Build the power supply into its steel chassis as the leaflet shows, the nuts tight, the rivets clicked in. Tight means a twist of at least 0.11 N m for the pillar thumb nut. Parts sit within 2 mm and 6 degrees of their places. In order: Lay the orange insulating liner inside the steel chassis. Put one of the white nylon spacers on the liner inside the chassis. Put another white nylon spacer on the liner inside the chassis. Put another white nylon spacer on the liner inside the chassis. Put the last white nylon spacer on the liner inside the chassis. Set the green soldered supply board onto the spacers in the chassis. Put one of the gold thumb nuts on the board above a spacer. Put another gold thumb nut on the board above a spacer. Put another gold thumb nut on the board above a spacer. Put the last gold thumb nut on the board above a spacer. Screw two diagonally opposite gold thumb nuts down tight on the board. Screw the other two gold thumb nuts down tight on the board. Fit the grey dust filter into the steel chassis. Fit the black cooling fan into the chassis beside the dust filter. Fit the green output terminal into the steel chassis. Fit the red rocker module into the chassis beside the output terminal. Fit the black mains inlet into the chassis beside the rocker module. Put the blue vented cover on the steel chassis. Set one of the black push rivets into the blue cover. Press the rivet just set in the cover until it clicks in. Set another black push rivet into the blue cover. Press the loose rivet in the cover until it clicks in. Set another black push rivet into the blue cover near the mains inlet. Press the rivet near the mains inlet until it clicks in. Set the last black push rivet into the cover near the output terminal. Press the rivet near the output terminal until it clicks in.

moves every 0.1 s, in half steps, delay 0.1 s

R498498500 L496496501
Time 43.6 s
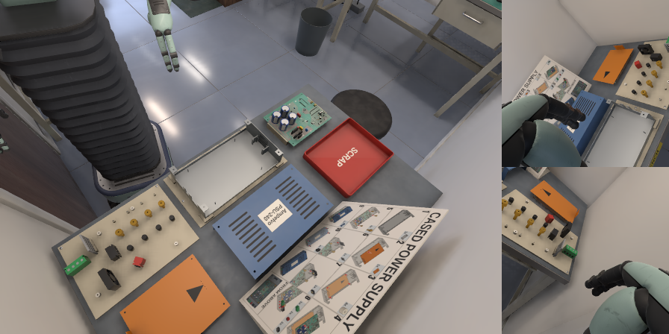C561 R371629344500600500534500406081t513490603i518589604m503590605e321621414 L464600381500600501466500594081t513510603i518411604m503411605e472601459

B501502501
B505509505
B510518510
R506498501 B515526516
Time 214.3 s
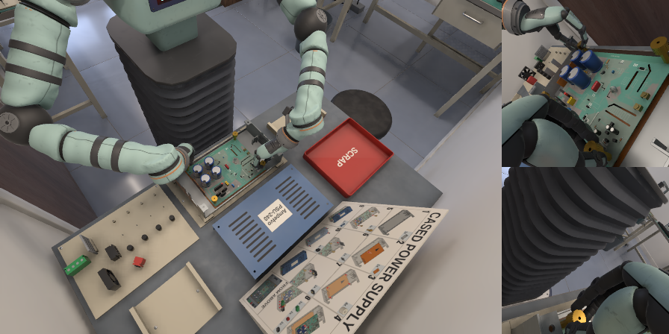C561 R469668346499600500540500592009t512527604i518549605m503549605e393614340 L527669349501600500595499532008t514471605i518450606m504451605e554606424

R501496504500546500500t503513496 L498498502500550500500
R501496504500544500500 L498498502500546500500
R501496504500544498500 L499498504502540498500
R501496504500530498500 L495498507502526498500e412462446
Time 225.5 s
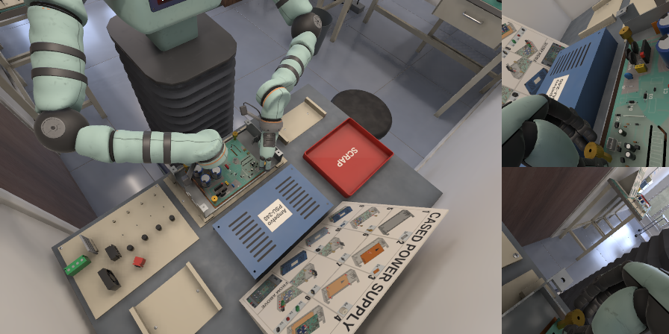C561 R469668346501600500426500567019t513524604i518555605m503556605e418609332 L526669349500600500497500600019t513477605i518445605m504445606e557618440

Rt500501500i500497500m501498500 Lt500497500i500501500m500503500
Rt500504500i500494500m501495500 L500498502500506500500t500494500i500504501m500506500
R498498500498502502500 L500498500500510500500
Rt500504500i500494500m500495500 L500498500500508500500t500494500i500505500m500506500
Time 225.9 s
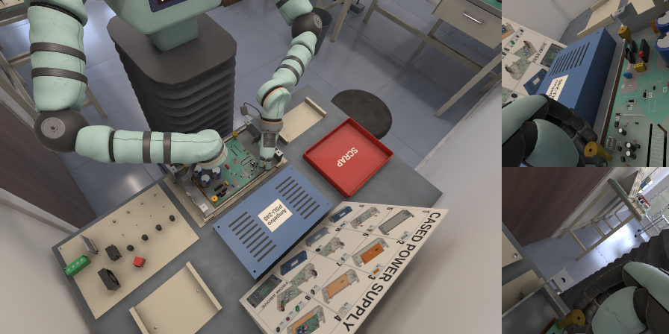C561 R469668346500600500426500568015t513525604i518552606m504553605e418609332 L527669349500600500500500600013t513473605i518447606m504448606e558617440

R500498502500502500500t500499500i500494500m500495500 Lt500499499i500508499m500501499
Ri500499500m500495500 L500496502500502500500t500496499i500504499m500502499
R500496502500506500500t500505498i499496498m500499499 L500498502500506500500t501490497i499506498m500503498
R500498502500544500500t501512497i499494497m500499498 L499498504502544500500t501487496i499506497m500504498
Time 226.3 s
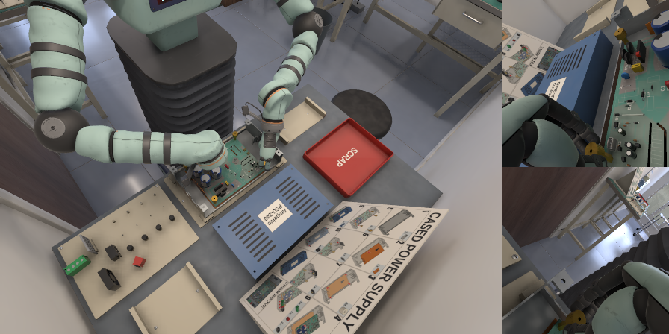C561 R469668346500600500427500569012t513524605i518549606m504549606e418609332 L527669349500600500504500600011t513473605i518450606m504450606e558616439

R500498502500588500500t501516495i499491496m500497497 L499498504502588500500t501488496
R499498504500606498500t501512497i499492497m500497498e428520519 L500498502500606500500i500507497m500505498
R499496504500608498500 L502496502498606500500t501488496i499508497m500506498
R499496504500610500500t502512497i499491497m500496499 L500496502500608502500t500486495i499509497
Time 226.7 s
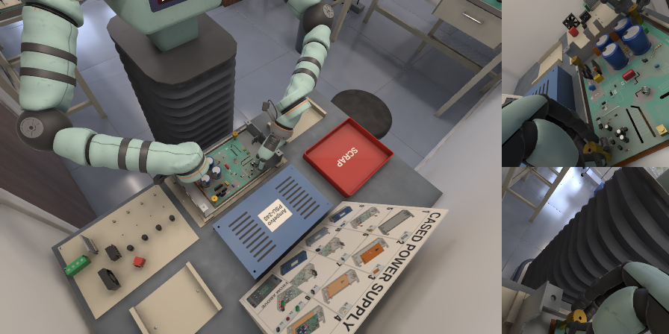C561 R469668346500600500494500600009t512527604i518549605m504550605e404612335 L527669349501600501570498571008t514471604i518450605m503451605e562606432

R501498504500612500500t502513496e412518538 L500496502500614502500
R500496502500596498500t503513496 L498496502498600502500
R500496502500574498500 L498498502500576500500
R501498504500560498500 L498498502500562500500t498486495
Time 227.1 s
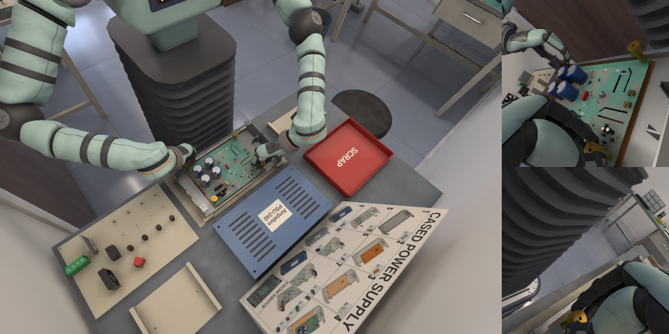C561 R469668346499600500557500582009t512528604i518549605m503550605e390614341 L527669349500600500599500513008t514471604i518450605m503452605e551605421

R500498502500556500500t502510497i500492497m500497498 L497498505502556500500
R500496502500542500500t502508498i500493498 L495498507502536498500e397460433
L495496507502514498500
hold
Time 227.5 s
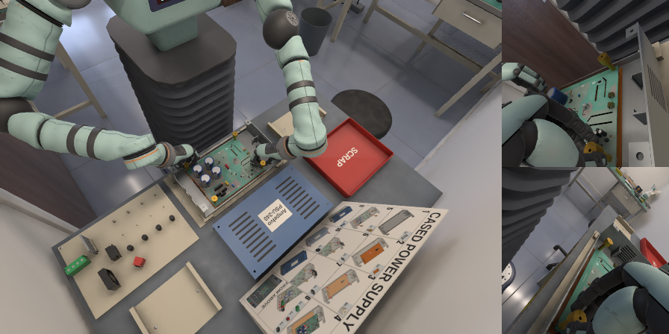C561 R469668346500600500582500557009t512528604i519549606m503550605e382615347 L527669349500600500598500480008t514472604i518451605m503452605e530597406

Rt503509497i499492497 L497498507
Rt503510497 Lt498487495m501504498
Rt501505499i499496499m500499500 Lt499493498i500504499m500502499
Rt499500500i500501500m500501500 Lt501500500i500499500m500499500e514508507
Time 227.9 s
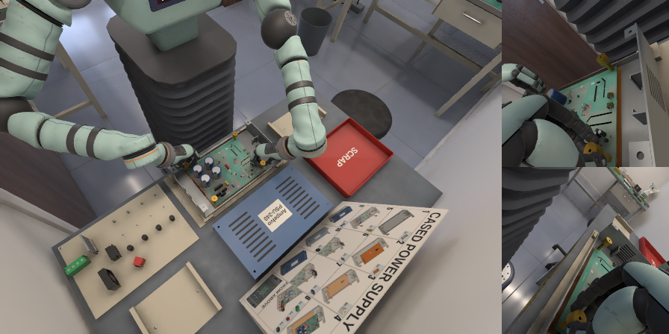C561 R469668346500600500582500557009t512528604i518549606m503550605e382615347 L527669349500600500598500479009t513472604i518451605m503452605e530597405

R500496502500486500500t500499500i500501500 L499496504500486500500t501501500
R500496502500468500500t500498500i500502500m500502500 L499494504500468500500t500501500i500498500m500498500
R500494502500458500500t501498500i500502500m500502500 L499494506500458500500t500501500i500497500m500497500
R500494502500454500500t500496500i500503500m500503500 L499494506498454502500t500502500i500496500m500496500
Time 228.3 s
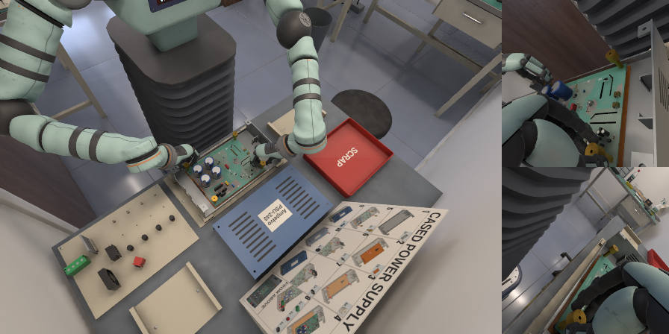C561 R469668346500600500569500572014t512526604i519551606m503552605e385614344 L527668349501600501600499499013t514475605i518448605m503450605e545603415

R498494502500454500500i500503500 L499494504498454502500t500503499i500496500m500496500
R499496504500434500500t500498500i500504500e553498477 L498494502500436500500
R498496502500406500500t501500500 L500496502500406500500t499501500i500499500m500497500
R502496502498390500500i499502499m500501500 L503496504498390500500e557508572
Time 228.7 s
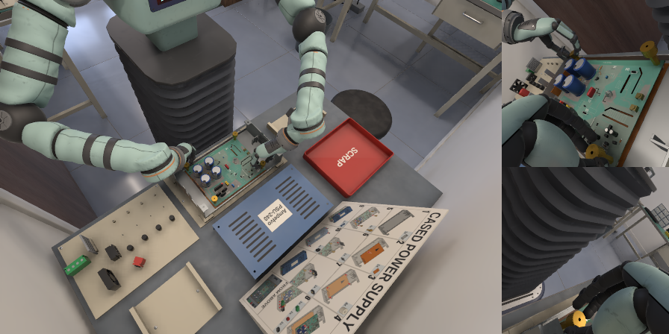C561 R468668346501600500523500597019t512523604i519555606m503554605e397612338 L527668349502600501587498550020t514477604i518445605m503446605e558606428

R502496502498388502500i499500499 L499498504498388502500e535522560
R502498500498388502500m501501500 L495498503498390502500m501500500e500550551
R500500500498388500500 L496500501498388500500
R498500500498410500500 L500498498496408501500
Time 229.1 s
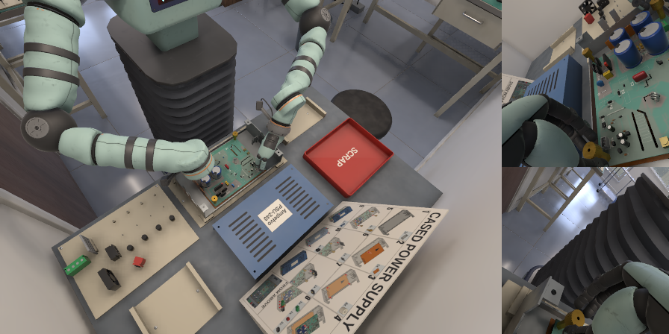C561 R469668346500600500450500587019t512523604i518555605m503555605e411610333 L526669350500600502530498595020t513477605i518445605m503445605e562611437

R498500500500454502500 L500496500496452501500
R500498502 L500498502500486498500
hold
R500496502498500500500
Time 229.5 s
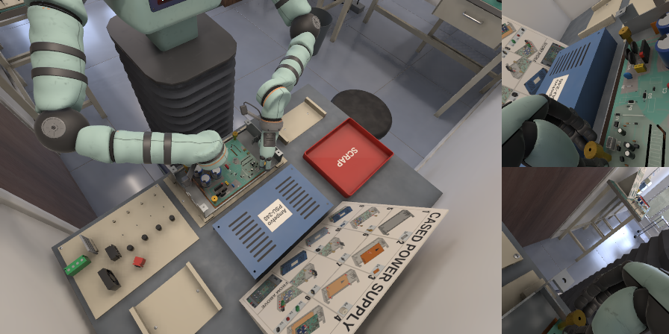C561 R469668346500600500426500567019t512524604i518555605m504555605e419608332 L526669350500600500498500600020t513477605i518445605m504445605e557619440

hold
hold
R498498502500502500500t500505500i500496500m500496500 L500496500500504500500t500494500i500505500m500505500
L500498498500508500500
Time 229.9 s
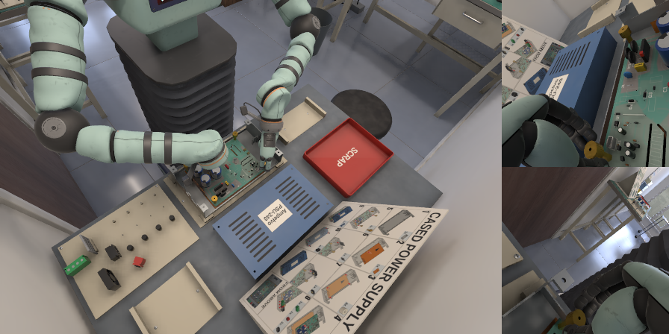C561 R469668346500600500426500567018t513524604i518555605m504555605e419608332 L527669349500600500500500600018t513476605i518445605m504446605e557618440

R498498502500502500500i500496500m500496500 L500498500500506500500i500505500
Rt500499500i500496500m500496500 Lt500498500i500506500m500505500
R499498504500502500500i500496500m500496500 L498498502500502500500t500499499i500501499m500505500
R499498504500510500500i500496500m500495500 L498498502500510500500i500500499m500503500
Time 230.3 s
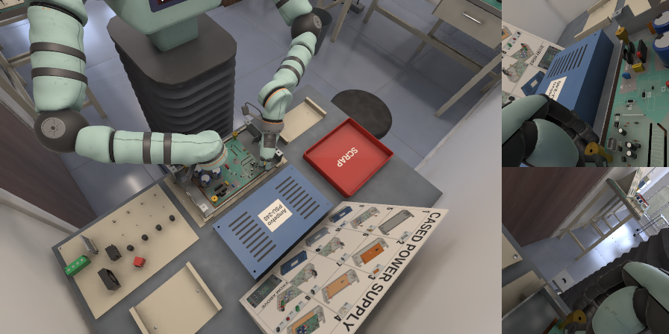C561 R469669346500600500427500568013t513525605i518551605m504551605e418608332 L527669349500600500503500600011t513474605i518449606m504450605e557618440

R500496502500550498500t500504499i500499500m499500500 L499498504500550500500t500492498i499505498m500500499
R500498502500590498500t501510497i500497498m500500499e444518513 L499500504500590500500t501488497i499508498m500501498
R498498502500608500500t501514496i499494497m500498498 L501498504500606500500t501488497m500503498e511454465
R499498504500612500500t501512497 L502496502500610500500t501487496i500509497m500505498
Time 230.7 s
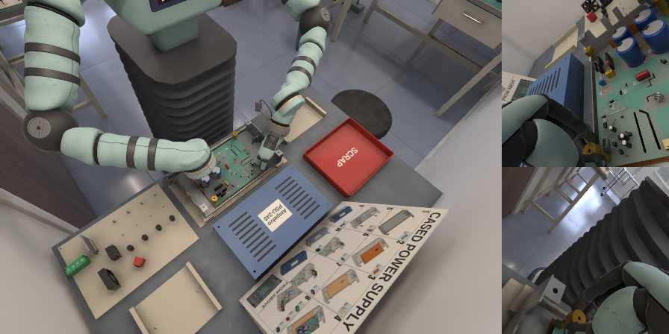C561 R469669346500600500466500594010t513527604i518549605m503550605e412610333 L527669349501600501547499588009t513472604i518450605m503450605e562611437

R499498504500614500500t501512497i499493498m500497499 L500496502500614500500t500486495i499510496
R499496504500612500500t502513496 L500498502498616500500
R501496504500592498500m500496499e428514537 L498496502498596502500
R501498504500568498500i500492497 L498496502500570502500t498487496
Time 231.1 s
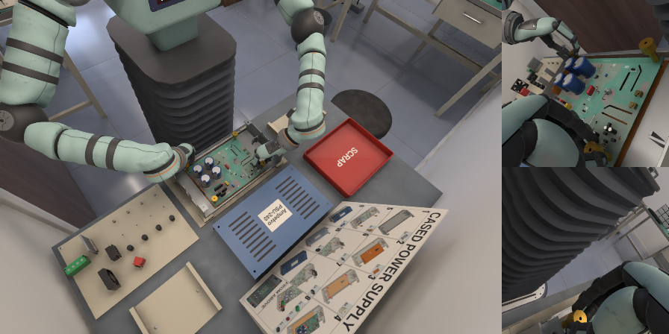C561 R469668346499600500548501588009t511528604i517549605m503550605e393613340 L527669349500600499597500523008t515471604i517450605m503451605e553607424

R501496504500556498500 L498498500502558500500
R501496504500554500500 L498498502502550498500
R500498502500540500500 L495498507502532498500e406458439
R500498502500516498500
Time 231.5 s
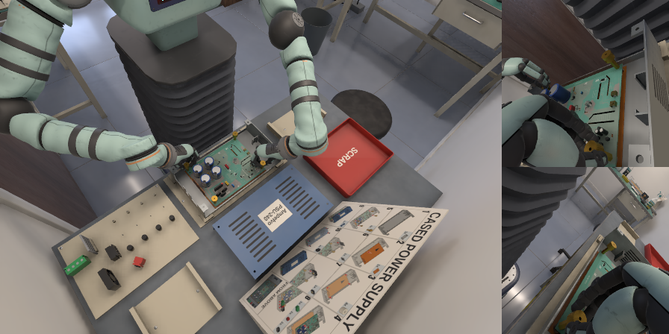C561 R469668346499600500580501560008t512528604i518549605m503549605e383614346 L527669349499600500599501483008t515471605i517450605m503452605e536600409

Rt503510497i499494498m501497498 Lt497486495i500510497
R501496504500500500500t503508498i499495498 L497496507500502500500
hold
Lt497486495i499509497
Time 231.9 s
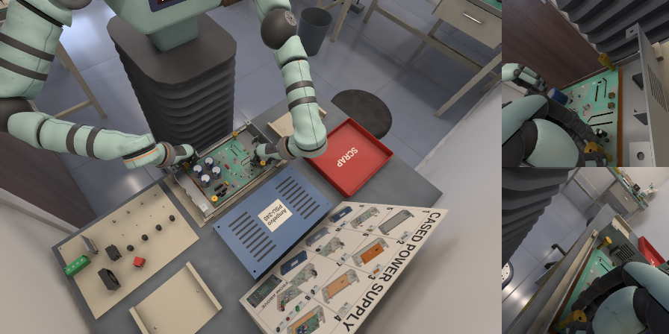C561 R469668346500600500583500556009t512527604i518549605m504549605e381615347 L527669349499600500598501480008t514472605i518451605m503452605e530597405

Rt501504499i500498500m500499500 L497498505t498494498i499504498m500501499
R498496502500498500500t500501500i500500501m499500500 L497498505500498498500t500501500i499500500m500500499e516508509
R498496502500486500500t500499500i500501500m500501500 L497496505502486498500i500499500m500499500e558526533
R500496502500468500500t500498500i500501500m500501500 L497496505502468500500t500502500i500499500m500498500
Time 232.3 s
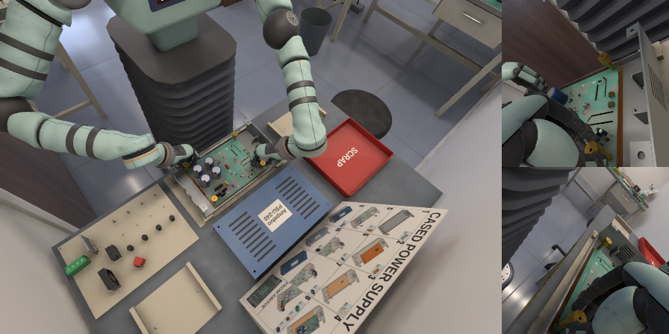C561 R469668346500600500581500558011t512527605i518550606m503551605e381615347 L527669349500600500598499482010t515473605i518449606m503451604e532598406

R500494502500456500500t500497500i500502499m501502500 L499496506500458502500t499501500i500498500m500497501
R500494502500454500500t500497500i500503500m500503500 L499494506498454502500t500502500i500497500m500496501
R500494502500454500500 L499492506498454500500t499503499i500496499m500495500
R499494504498436500500i500502500m500502500 L499494504500436500500m500496500
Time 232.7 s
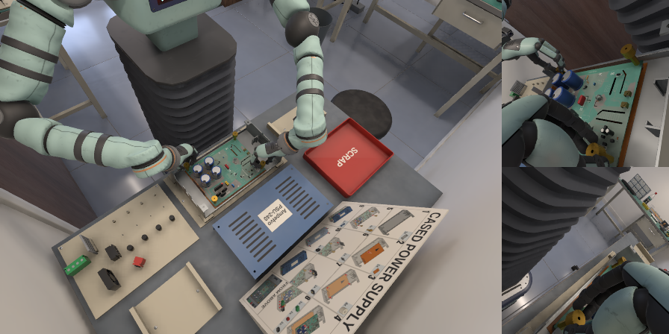C561 R469668346500600501555499583017t512524605i518553605m503554605e389613342 L527668349501600500598499518017t514476605i518447605m503447605e551605421

R498496502498406500500i500502500m500502500e577494466 L500496502500406500500t499501500i500498500
R500496502500390502500 L503498504498388500500t499500500e554514573
R502496502500388502500t501500500 L499498504498388502500e533518561
R502498500498386500500 L495498503498388502500e496552550
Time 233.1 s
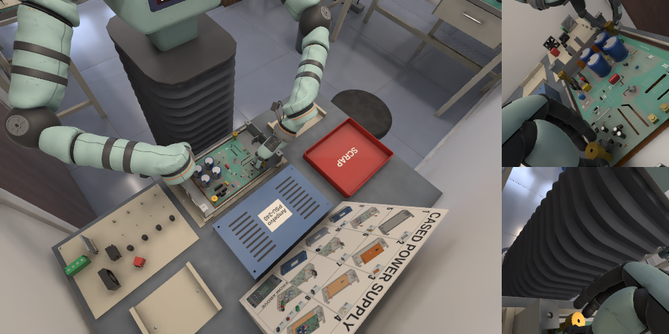C561 R469668346500600501480500598019t512523605i518555605m503555605e406611334 L527668350501600501557498582020t513477605i518444605m503445605e562609435

R500502500498384500500 L496500501498386502500
R500500500498410500500 L500498498496408501500
R500498500498458500500 L500498500498454498500
L500498502
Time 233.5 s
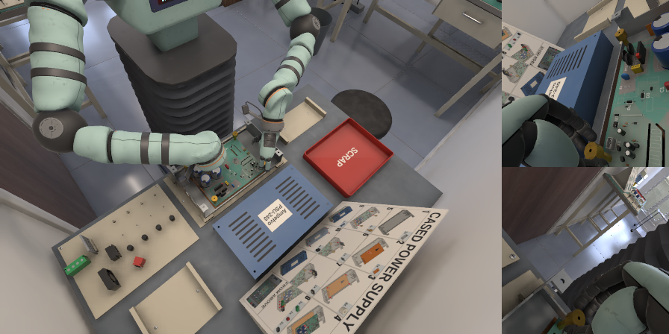C561 R469668346501600500427500569019t513523605i518555605m503555605e417609332 L526668349499600500499500600020t513477605i518444605m503445605e557619440

hold
hold
hold
R498496502500500502500t500503500i500497500m500497500 L500498500500506500500t500497500i500503500m500502500
Rt500505500i500495500m500495500 L500498500500510500500t500495500i500505500m500504500
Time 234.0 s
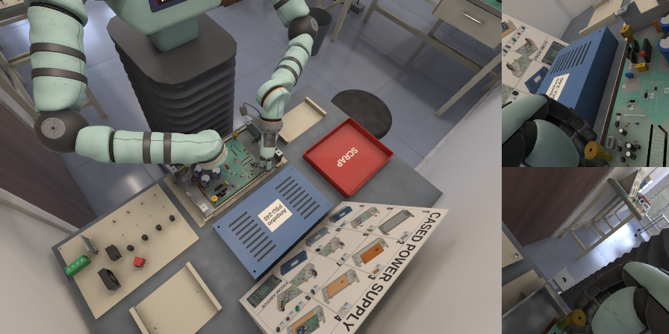C561 R469669346500600500426500568019t513524605i518555605m503555605e419608332 L526669349500600500498500600020t513477605i518444605m503445605e556620440

R500496502500502500500i500495500m500495500 Li500506500
Rt500501500i500494500m500495500 L500498502500504500500t500495500i500506500m500504500
R499498504500502500500t500499500i500494500m500495500 Lt499500500i500501500m500504501
R499498504500510500500t500503499i500498499m500499499 L498498502500510500500m500504500
